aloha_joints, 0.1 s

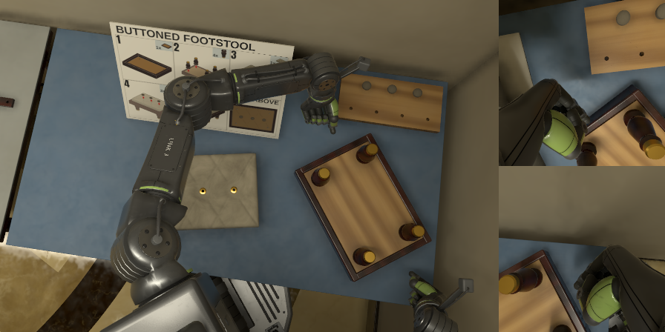R joints 25 16 -24 101 24 -97 96, 501 -113 96, 3 65 -76, 49 -67 -56, 0, tips 21 44 80, 17 48 124, 7 44 75, -10 40 66, -22 39 60. L joints 56 49 -62 70 85 -80 97, 524 290 96, -8 -79 -61, -10 -60 79, 0, tips 21 -44 81, 18 -48 125, 6 -44 74, -10 -40 66, -22 -39 60. Torso joints 453. Base. Camera 193 134 1236, 9 15 -98, 87 -50 0
[0.981, 0.859, -1.081, 1.226, 1.478, -1.397, 1.694, 0.00, 0.021, -0.044, 0.081, 0.018, -0.048, 0.125, 0.006, -0.044, 0.074, -0.010, -0.040, 0.066, -0.022, -0.039, 0.060, 0.445, 0.282, -0.415, 1.761, 0.418, -1.690, 1.678, 0.00, 0.021, 0.044, 0.080, 0.017, 0.048, 0.124, 0.007, 0.044, 0.075, -0.010, 0.040, 0.066, -0.022, 0.039, 0.060, 0.453, 0.000, 0.000, 0.000]

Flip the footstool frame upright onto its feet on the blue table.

[0.951, 0.826, -1.090, 1.190, 1.461, -1.355, 1.682, 0.00, 0.021, -0.044, 0.081, 0.017, -0.049, 0.125, 0.006, -0.044, 0.075, -0.010, -0.039, 0.067, -0.022, -0.039, 0.060, 0.424, 0.280, -0.447, 1.714, 0.404, -1.616, 1.685, 0.00, 0.021, 0.044, 0.080, 0.017, 0.048, 0.124, 0.007, 0.044, 0.075, -0.010, 0.040, 0.066, -0.022, 0.039, 0.060, 0.453, 0.000, 0.000, 0.000]
